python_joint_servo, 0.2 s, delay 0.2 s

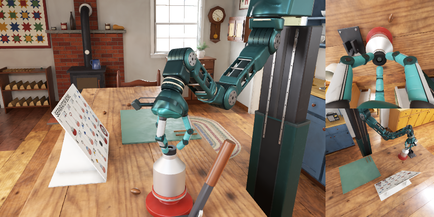R joints -13 53 78 10 -92 168, 642 154 201, 0 0 -100, -87 -49 0, 35, tips 0 -25 152, 22 13 152, -24 14 152. Torso joints 780. Base. Camera 1014 709 525, -51 -81 -31, -85 53 0
arm.servo_j([-0.232, 0.925, 1.358, 0.181, -1.608, 2.932])
arm.gripper.move(0.035)
arm.move_thumb(0.000, -0.025, 0.152)
arm.move_index(0.022, 0.013, 0.152)
arm.move_middle(-0.024, 0.014, 0.152)
torso.move(0.780)
base.move(0.000, 0.000, 0.000)

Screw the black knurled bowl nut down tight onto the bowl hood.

arm.servo_j([-0.153, 0.985, 1.403, 0.272, -1.730, 2.854])
arm.gripper.move(0.073)
arm.move_thumb(0.000, -0.046, 0.153)
arm.move_index(0.040, 0.023, 0.153)
arm.move_middle(-0.042, 0.024, 0.153)
